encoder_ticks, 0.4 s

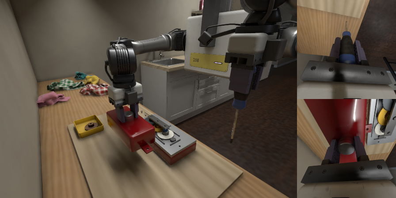R joints 86 8 -88 76 86 -90 -19, 563 39 183, 0 0 -100, -100 4 0, 37. L joints 94 65 -75 124 102 -104 149, 407 303 318, 0 0 -100, -100 3 0, 29. Torso joints 384. Base. Camera 761 436 427, -53 -75 -40, -80 59 -3
3026,2134,1046,2914,3025,1022,1826,37,3119,2786,1193,3453,3209,861,3740,29,384,0,0,2048

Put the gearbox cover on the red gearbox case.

3032,2169,1053,3079,3033,998,1950,27,3121,2785,1194,3452,3211,858,3740,0,382,0,0,2048
